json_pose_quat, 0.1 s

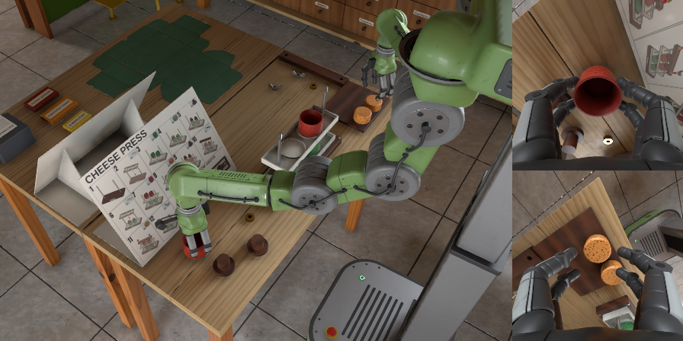R 342 -432 95, 0 -1 -100, -84 55 0, 58, tips 19 -37 147, 18 37 146, -18 37 146, -18 -36 146. L 516 345 47, 0 0 -100, 84 -55 0, 52, tips 19 34 146, 18 -34 146, -18 -35 146, -18 35 146. Base. Camera -14 878 1203, 35 -55 -76, -84 -54 0
{"right": {"position": [0.342, -0.432, 0.095], "rotation": [0.003, 0.475, -0.880, 0.002], "gripper": 0.058, "thumb": [0.019, -0.037, 0.147], "index": [0.018, 0.037, 0.146], "middle": [-0.018, 0.037, 0.146], "ring": [-0.018, -0.036, 0.146]}, "left": {"position": [0.516, 0.345, 0.047], "rotation": [0.000, 0.880, 0.475, 0.000], "gripper": 0.052, "thumb": [0.019, 0.034, 0.146], "index": [0.018, -0.034, 0.146], "middle": [-0.018, -0.035, 0.146], "ring": [-0.018, 0.035, 0.146]}, "base": [0.000, 0.000, 0.000]}

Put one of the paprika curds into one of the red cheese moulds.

{"right": {"position": [0.341, -0.432, 0.096], "rotation": [0.003, 0.475, -0.880, 0.001], "thumb": [0.019, -0.037, 0.146], "ring": [-0.018, -0.037, 0.146]}, "left": {"position": [0.517, 0.333, 0.070], "rotation": [0.000, 0.879, 0.477, 0.000], "gripper": 0.037, "thumb": [0.018, 0.013, 0.140], "index": [0.018, -0.003, 0.136], "middle": [-0.018, -0.002, 0.137], "ring": [-0.018, 0.003, 0.136]}}
